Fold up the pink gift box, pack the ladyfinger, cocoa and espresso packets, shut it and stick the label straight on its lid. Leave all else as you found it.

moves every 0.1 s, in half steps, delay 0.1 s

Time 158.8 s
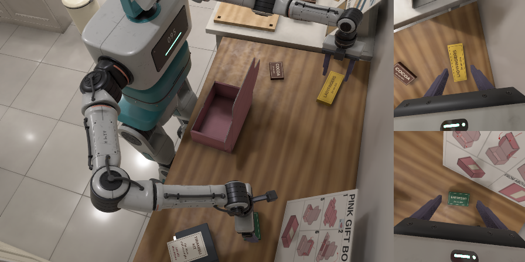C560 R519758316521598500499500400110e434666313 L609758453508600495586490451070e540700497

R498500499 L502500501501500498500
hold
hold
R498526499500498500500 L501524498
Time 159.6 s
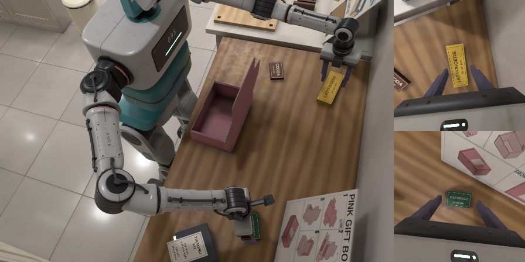C560 R518769316521598501502500400110e436671314 L609769453509600495586490451070e539703495

R500538500e516512503 L500538500
R500532500 L500532500e497504501
R502524501 L500524500e497500501
L502512501
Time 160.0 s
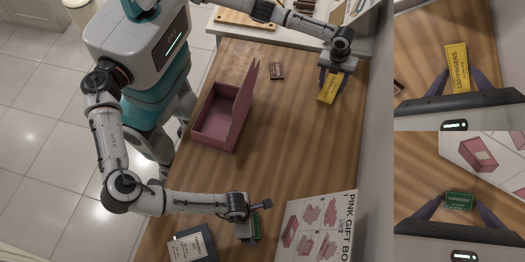C560 R518777316521598501502500400110e439673314 L609776453509599495586490451070e538704494

hold
R500500500
L500498500
hold
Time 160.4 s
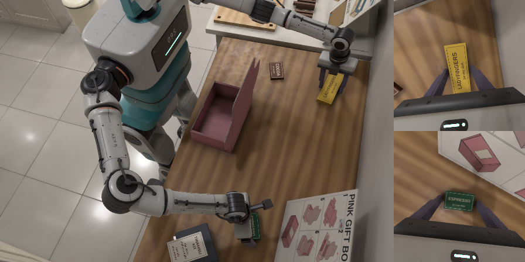C560 R518777316521598501502500400110e439674314 L609777453509599495586490451070e538704494

hold
R498498499
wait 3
R500500500500500500475 L500500500500500500483
hold
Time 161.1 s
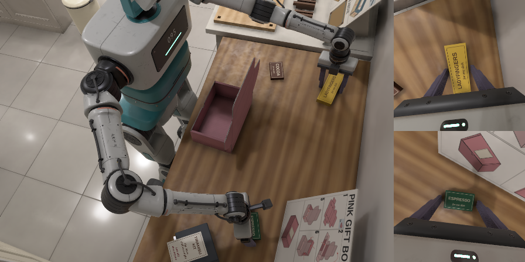C560 R518777316521598501502500400110e438673314 L609777453509599495586490451070e538705494

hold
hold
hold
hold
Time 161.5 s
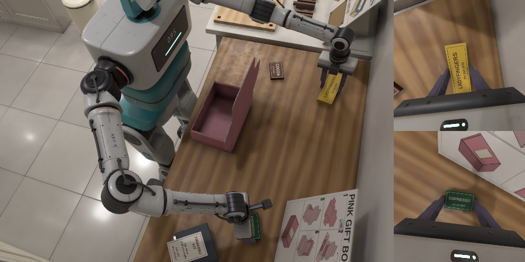C560 R518777316521598501502500400088e438673314 L609777453509599495586490451058e538705494

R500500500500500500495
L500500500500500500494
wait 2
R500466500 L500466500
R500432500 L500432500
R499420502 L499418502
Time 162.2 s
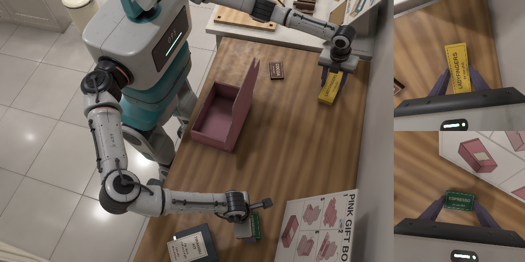C560 R518769316521598501502500400088e436670313 L609769453509599495586490451058e539703496

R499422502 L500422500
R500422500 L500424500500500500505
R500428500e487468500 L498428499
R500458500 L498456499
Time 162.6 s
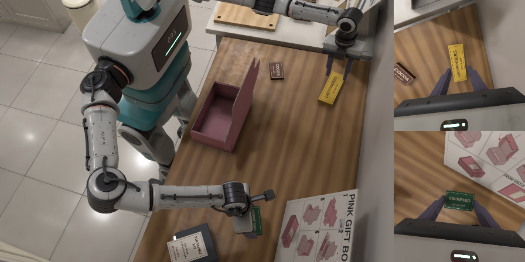C560 R518752316521598501502500400088e432664313 L609752453510599495586489451052e541698498

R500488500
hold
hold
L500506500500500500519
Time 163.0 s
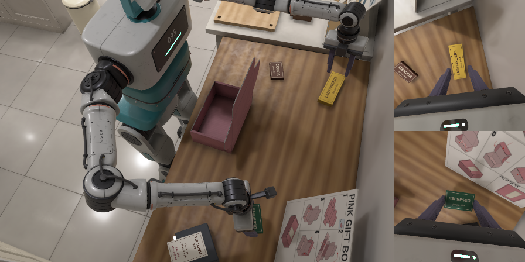C560 R518751316521598501502500400088e432663313 L609751453509599495586489451053e541697498

L501534498
R500500500 L503566499
L503578499
L503572499
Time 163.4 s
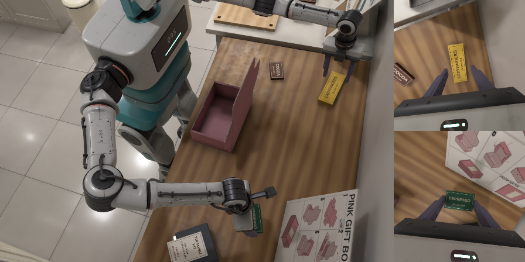C560 R518751316521598501502500400088e431663313 L610763453509599495586490451072e540701496

L503564499
L501554498
L500542500
L500530500
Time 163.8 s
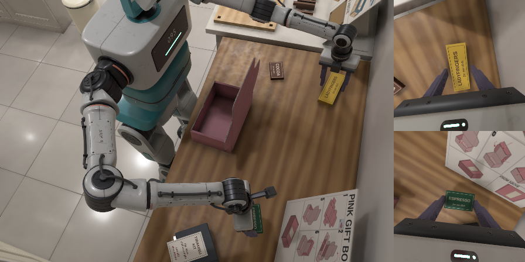C560 R518751316521598501502500400088e431663313 L610775453509599495586490451072e538704493

L500516500
L500504500500502500500
hold
hold
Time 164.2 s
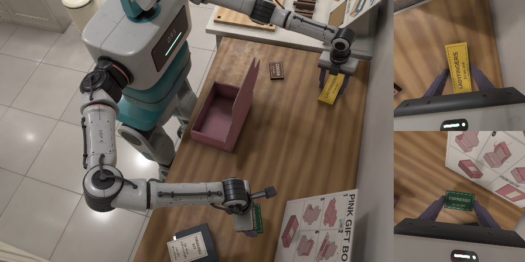C560 R518751316521598501502500400088e431663313 L610777453509599495586490450072e538705493

L502500501500500500479
hold
L500500500
hold
hold
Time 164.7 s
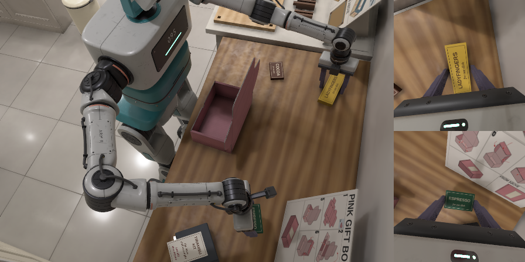C560 R518751316521598501502500400088e431663313 L610777453509599495586490450064e538705492

hold
hold
L500500500500500500492
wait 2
L500466500
L500432500
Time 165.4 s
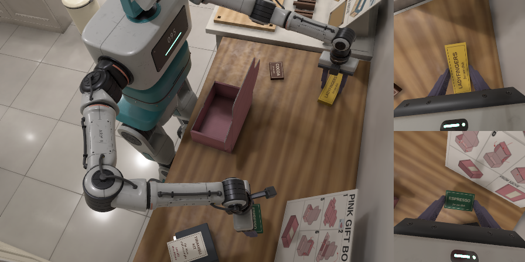C560 R518751316521598501502500400088e431663313 L610776453509599495586490450057e538704493

L500418500500498500500
L500420500
L500422500e514466509
L500428500
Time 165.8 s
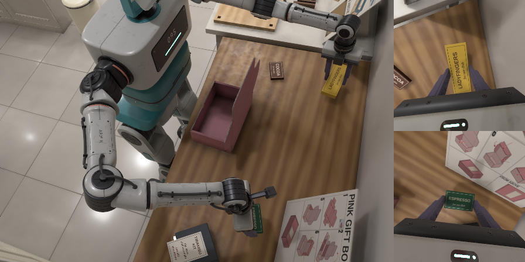C560 R518751316521598501502500400088e431663313 L610758453510599495586489451057e541699496

L499456502
hold
hold
L501500498
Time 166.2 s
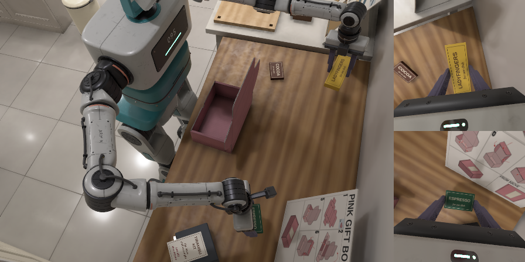C560 R518751316521598501502500400088e431663313 L610751453509599495586489451057e541696497

B499500500
B493500501
B481500503
B467500506
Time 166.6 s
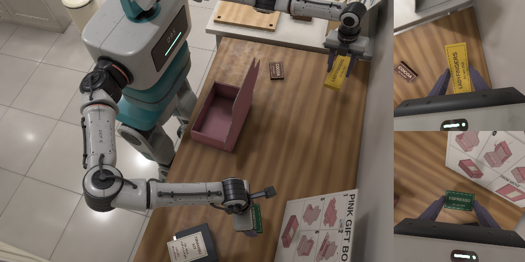C560 R516751317521598501503500400088e429663315 L608751454509599495586490451057e538696498

B455500508
B446499509
B441499509
B440500509
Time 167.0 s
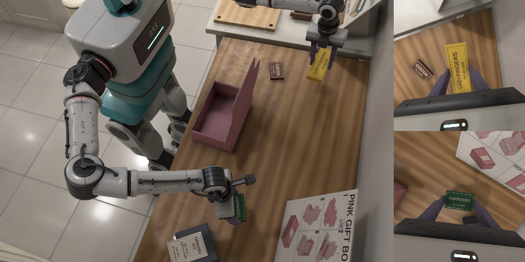C560 R500751328521598501505500400088e412663324 L589751468509599495588490453057e516696511

B443500509
B449499509
B457499507
B468500505
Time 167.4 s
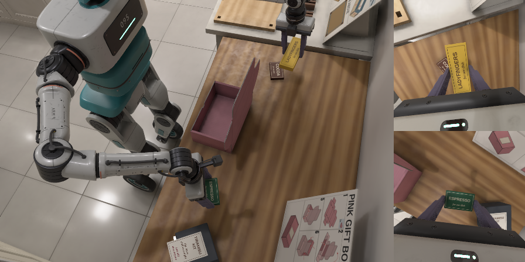C560 R481750341521598502508500400088e394663334 L566750483510599495589489456057e493696523

B481500503
hold
hold
hold
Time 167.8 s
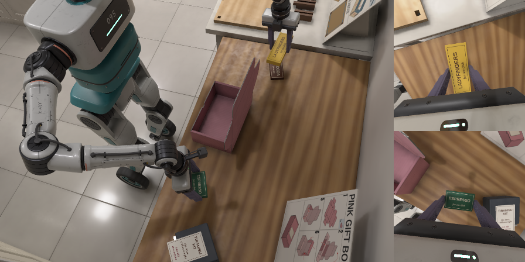C560 R475751344521598502509500400088e390663336 L559750486510599495589489456057e488696526

hold
hold
hold
hold
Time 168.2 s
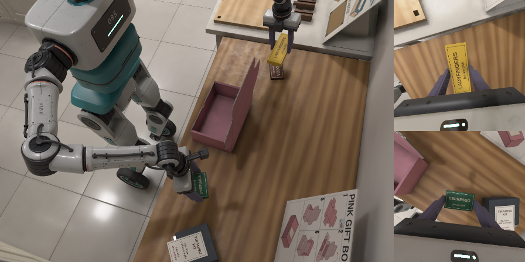C560 R476751344521598502509500400088e390663336 L559750486510599495589489456057e489696526

L471488517500524500500
L439478534500548500500
L429476541500554500500
L429476539502554501500
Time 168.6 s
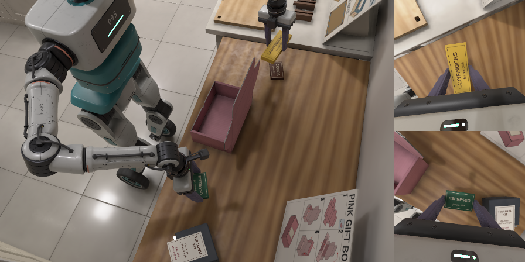C560 R476751344521598502509500400088e390663336 L551747491510599493577488437057e485701539

L430476537504556501500
L430476537501556503500e476492570
L432478531501554503500e478476569
L436482520501554503500e480474557
